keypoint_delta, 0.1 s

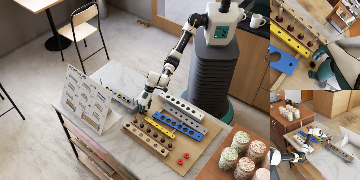R -6 1304 1054, 0 100 0, -62 0 -79, 40, tips 15 19 124, 24 74 126, 6 74 125, -10 40 67, -21 39 60. Base. Camera 2160, -4 73 69, 100 6 0

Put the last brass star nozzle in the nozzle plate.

R499510500496500494505500505t500504500i500495500m500495500r500500500l500500500 B500500500
